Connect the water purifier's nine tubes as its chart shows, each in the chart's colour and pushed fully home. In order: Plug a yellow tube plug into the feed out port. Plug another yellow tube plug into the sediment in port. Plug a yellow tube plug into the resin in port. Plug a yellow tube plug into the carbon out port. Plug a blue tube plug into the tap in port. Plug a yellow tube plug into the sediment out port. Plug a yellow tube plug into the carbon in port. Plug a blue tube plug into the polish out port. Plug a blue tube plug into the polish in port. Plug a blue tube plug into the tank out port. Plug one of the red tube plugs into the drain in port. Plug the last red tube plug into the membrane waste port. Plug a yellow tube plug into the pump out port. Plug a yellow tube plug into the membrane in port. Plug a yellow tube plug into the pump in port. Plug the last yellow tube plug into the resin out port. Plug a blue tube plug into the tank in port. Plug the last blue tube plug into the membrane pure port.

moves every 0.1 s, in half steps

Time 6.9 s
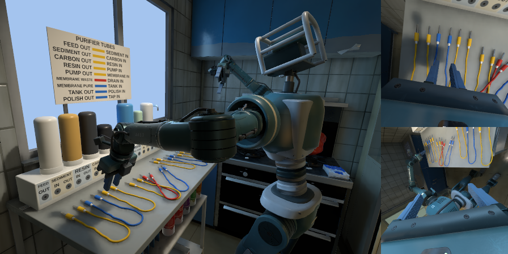C513 R544500525472569433523572565110e617509548 L437585391462590521548500588026e516523334

L403526395509484518500e501512498
L421522416506488513500
L446514443503492510500
L471506473
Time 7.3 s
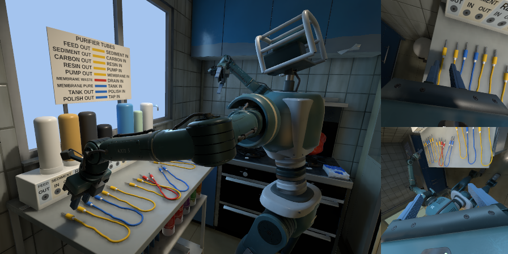C513 R544501525472569433523572565110e617508549 L422589374453586521541500591026e516525335

L490502492501498503500
hold
hold
hold
hold
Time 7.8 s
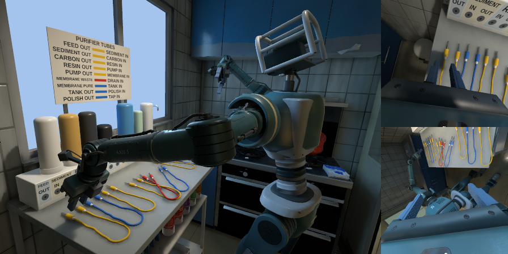C513 R544501525472569433523572565110e617508549 L422589374452585521540500591026e516525335

L487516508
L473532516
L461550522499498497500
L456556523
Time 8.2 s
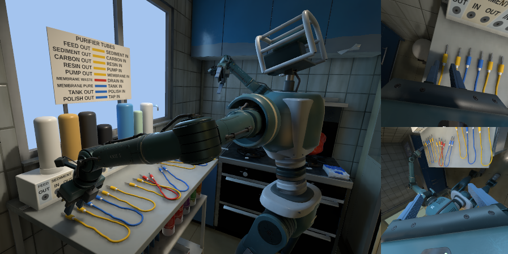C513 R544501525472569433523572565110e617508549 L416597378453586521540500592026e509526339

L469554517
L485542507
L497524501
hold
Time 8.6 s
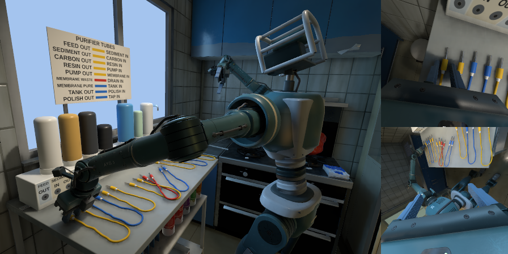C513 R544501525472569433523572565110e617508549 L413604380453586520540500592026e503527344

hold
L500500500500500500474
hold
hold
hold
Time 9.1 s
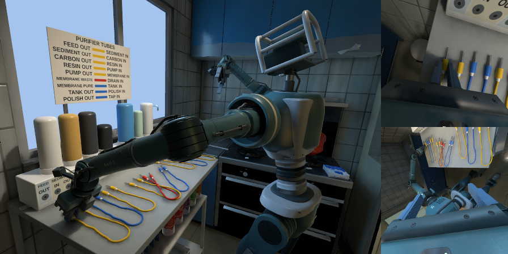C513 R544501525472569433523572565110e617508549 L413604380453586520540500592013e503527344

hold
hold
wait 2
L498480499500498500500
L494462498500492500500
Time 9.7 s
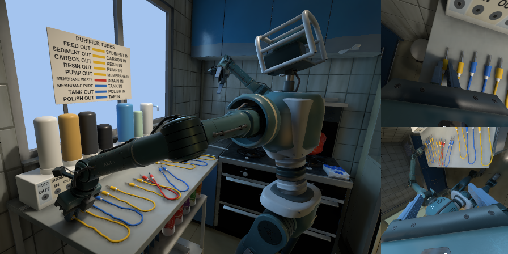C513 R544501525472569433523572565110e617508549 L413604380453586520540500592012e503527343

L484462492500474500500
L470478488500452500500e485506512
L457488483500436500500
L452490479497430501500
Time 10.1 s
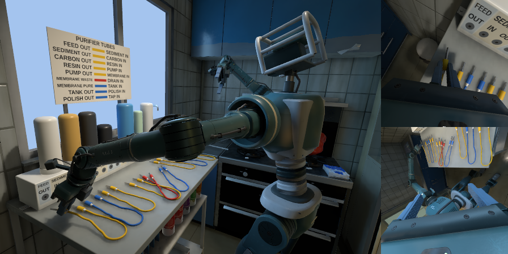C513 R544501525472569433523572565110e617509548 L407597377450586506510499599012e501528346

L458492481497438501500
L468494489496454501500
L480496502492490499500
L492498516486528497500
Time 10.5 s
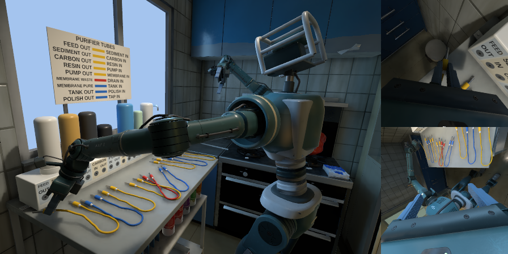C513 R544501525472569433523572565110e617509548 L400596375451586488480503598012e494529353

L502500526482554498500
L505500534479566499500
L503500535480568502500
L496500535482562504500
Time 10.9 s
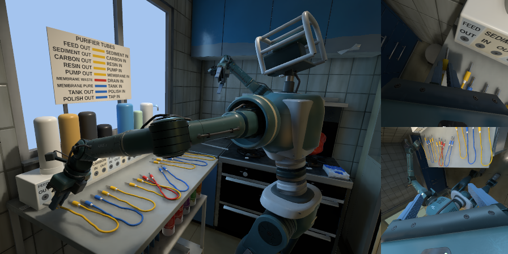C513 R544501525472569433523572565110e617509548 L401596380448585495517516597012e495529352

L481500531488542504500
L467500529495522502500
L473500518
hold
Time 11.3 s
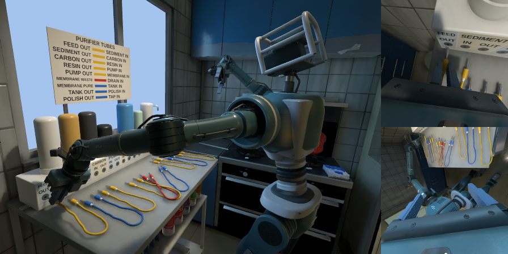C513 R544501525472569433523572565110e617509548 L396596387446584504541523588012e492530355

hold
hold
L500500500498500499500
L497500501
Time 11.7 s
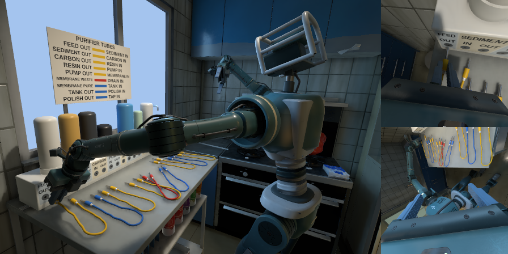C513 R544501525472569433523572565110e617509548 L396596387446584503541523588012e492530355

L488500504
L476500509
L468500512
L465500515
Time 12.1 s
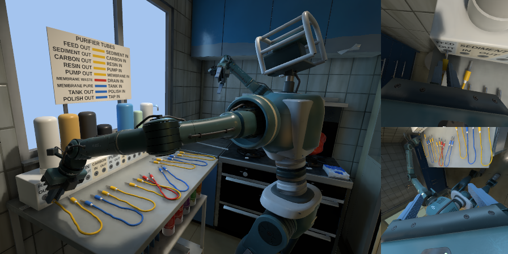C513 R544501525472569433523572565110e617509548 L392596389446584503541523588012e489531360

L463498515501500504500
L460496518504500508500
L456496519505502510500
R493502502 L456496519
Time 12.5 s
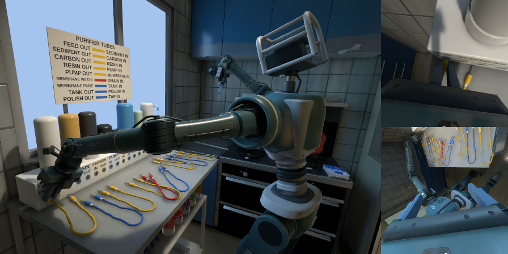C513 R545500525472569433523572565110e617509548 L388596391446584503542523588012e486532365

L466496514
hold
hold
hold
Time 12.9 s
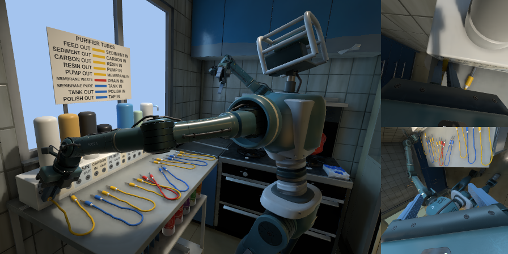C513 R545500525472569433523572565110e617509548 L387596391448585503542523588012e485533367

hold
hold
hold
hold
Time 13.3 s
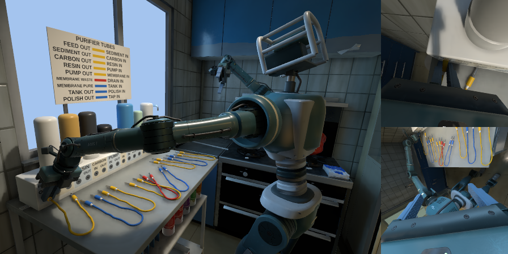C513 R545500525472569433523572565110e617509548 L387596391448585503542523588012e485533367

L485498506502500507500
L498500499501498504500
L500500500
L500500500501500503514
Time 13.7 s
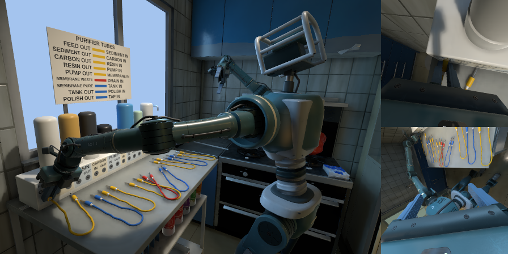C513 R544501526472569433523572565110e617509548 L387596391447584502541524588012e485532365

hold
hold
hold
L503498499
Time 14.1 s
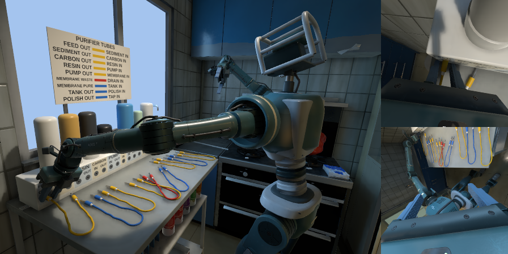C513 R544501526472569433523572565110e617509548 L387596391446584503541523588026e486532365

L511486499
L521472501
L531468509505508498500
L538474519512516496500
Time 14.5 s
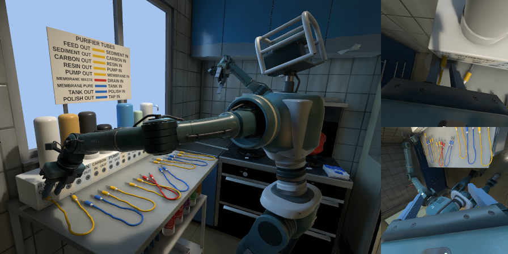C513 R544501526472569433523572565110e617509548 L391592391447584505543522588026e488531360

L541486527515522493500
L540496531518524491500
L540508531518526489500
L538516530518524489500
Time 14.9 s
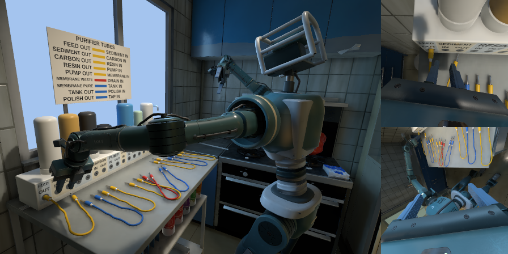C513 R544501526472569433523572565110e617509548 L400590397454585523558509581026e492529354

L531518526514520490500
L521516518509514493500
L512510508506508496500
hold
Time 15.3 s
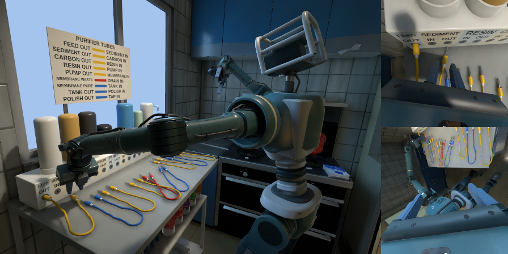C513 R544501526472569433523572565110e617509548 L405593401461585535567500574026e493529354

hold
hold
L490522509
L483544518498500499500
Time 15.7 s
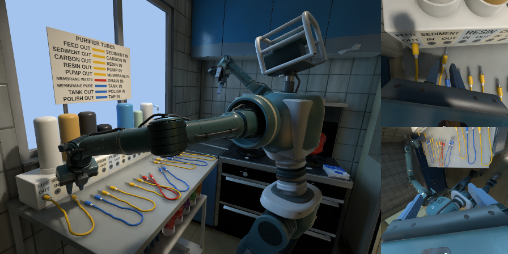C513 R544500525472569433523572565110e617509548 L404594401462585535567500574026e492529354

L483556518
L490550509
L496530501500500500500
hold
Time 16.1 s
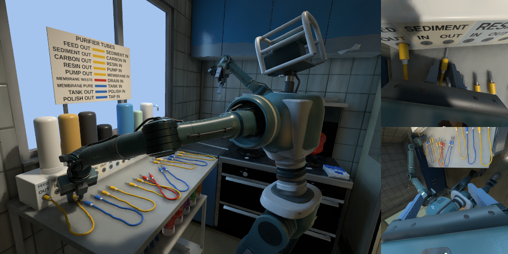C513 R544500525472569433523572565110e617509548 L402604404462586535567500574026e489532360

hold
L500502500500500500474
hold
hold
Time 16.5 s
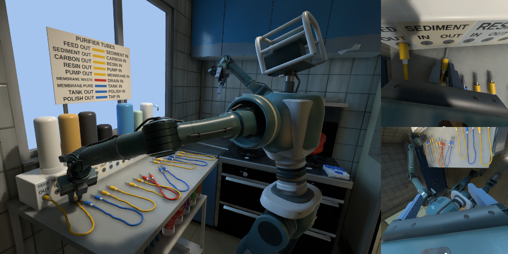C513 R544501525472569433523572565110e617509548 L402604404462586535567500574014e489532360

hold
L500500500
L505484498
L509466493500496500500
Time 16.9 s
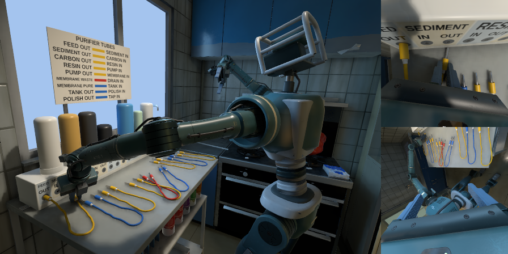C513 R544501526472569433523572565110e617509548 L402603404462586535567500574012e489532359

L503462484500486500500
L495474477500476500500
L490486475500470500500
L488490473500470500500
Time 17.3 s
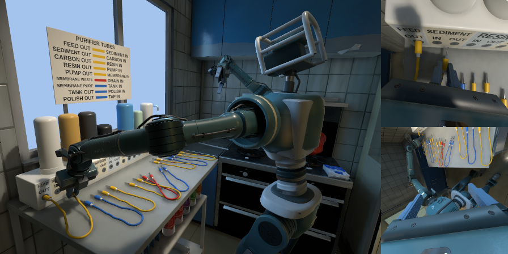C513 R544501526472569433523572565110e617509548 L402597400458586529555500583012e492530356

L491492478500474500500
L493494483500480500500
L494498492500488500500
hold
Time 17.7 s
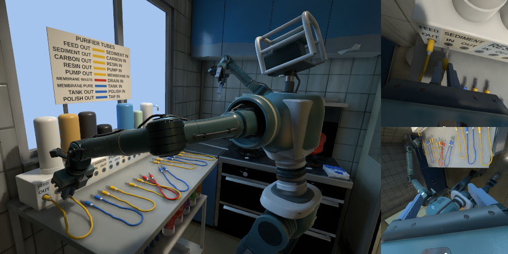C513 R544501525472569433523572565110e617509548 L400596396454586522543499590012e492530355

L500500500
hold
L500500500
L490498505498500499500
L477498511
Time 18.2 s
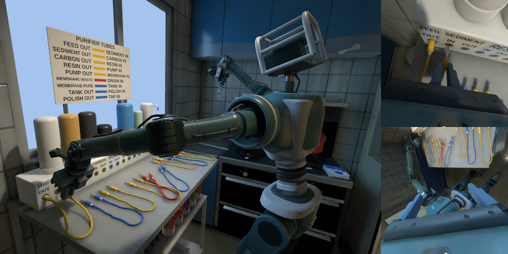C513 R544500525472569433523572565110e617509548 L399596396454586522542500591012e491530356

L469496515
L467498516501500503500
L465496515
L463496517502500507500
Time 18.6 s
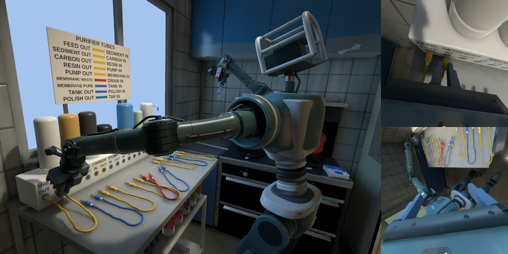C513 R544500525472569433523572565110e617509548 L395596399455587521542500591012e487532362

L457496519
L459496520504498508500
L468494514
hold
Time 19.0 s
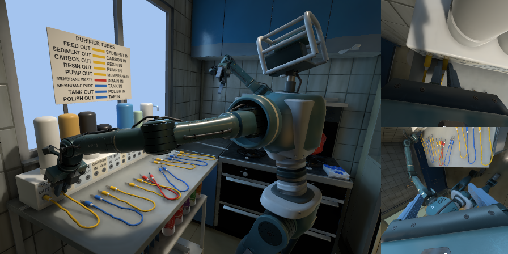C513 R545500525472569433523572565110e617509548 L392596400456588521542500591012e485533366

hold
L485498506504498508500
L500498500502498505500
L504500499
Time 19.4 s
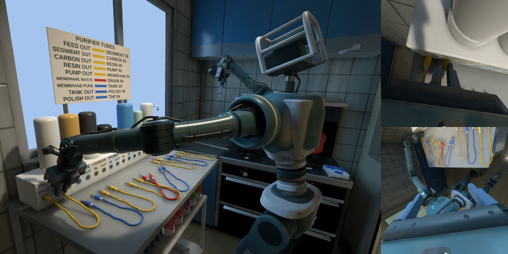C513 R544500525472569433523572565110e617509548 L392596400456587521542500591012e486532364

L503500499501500503514
L502498501
hold
hold
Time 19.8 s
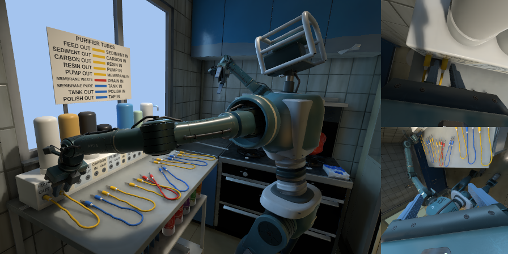C513 R544501526472569433523572565110e617509548 L393596400455587521542500591026e486532364

L503498499
L510482495
L523466495
L547466506502500501500
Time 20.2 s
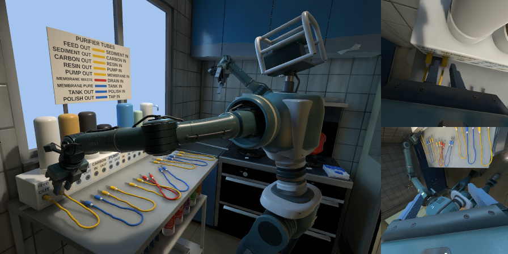C513 R544501526472569433523572565110e617509548 L395592399455587521542500591026e488531360

L571478520
L590488533
L598496540
L601502543502502501500
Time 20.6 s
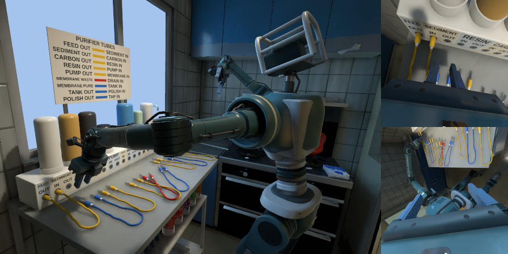C513 R544501525472569433523572565110e617509548 L412589404454586521542500591026e497527350

L599508543
L581518534e522496478
L557526524500500500500
L527520514
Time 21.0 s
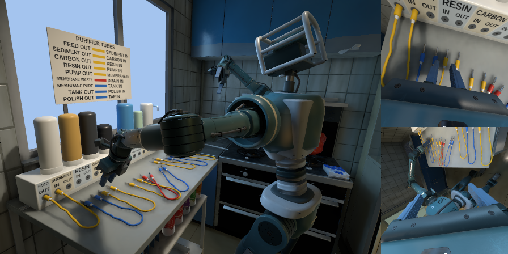C513 R544500525472569433523572565110e617509548 L429592411453586522542500591026e502525345

hold
hold
L500500500
L497504501
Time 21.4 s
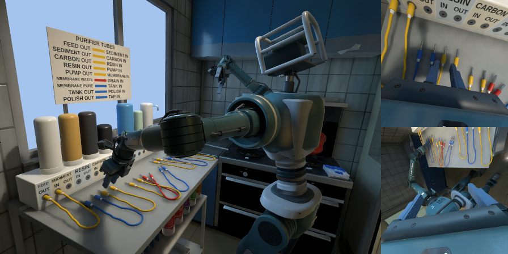C513 R544501525472569433523572565110e617509548 L430593412453586522542500591026e502525345

L488522504
L477544507
L478554507
L488550504
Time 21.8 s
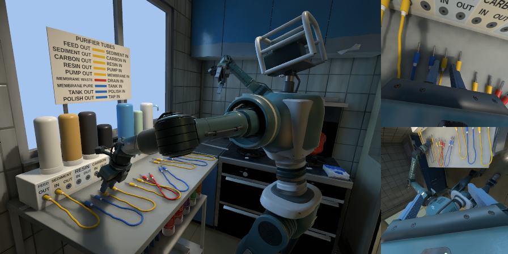C513 R544501526472569433523572565110e617509548 L426601413454586522542500591026e498527348

L495530502
hold
hold
L500502500501500498474
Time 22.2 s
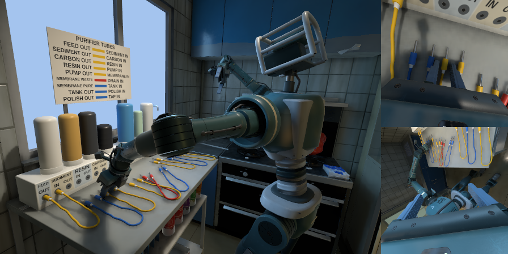C513 R544500525472569433523572565110e617509548 L426604414453586522542500591026e497527350

hold
hold
hold
hold
